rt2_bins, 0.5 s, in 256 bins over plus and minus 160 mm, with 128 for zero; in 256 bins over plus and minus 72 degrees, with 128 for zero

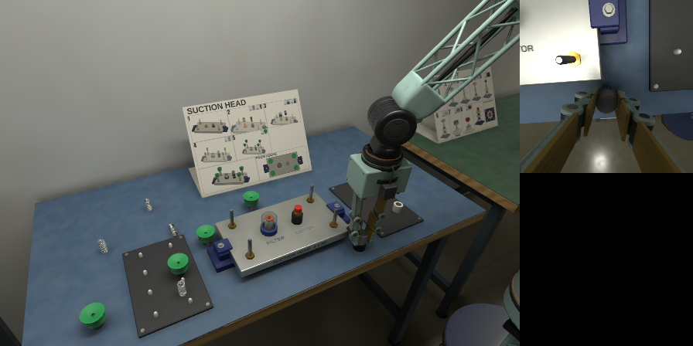R 604 -346 54, 0 0 -100, -97 25 0, 31. Base. Camera 1161 93 707, -39 -72 -57, -88 47 1

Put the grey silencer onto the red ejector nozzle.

0 129 127 146 128 128 129 225 128 128 128
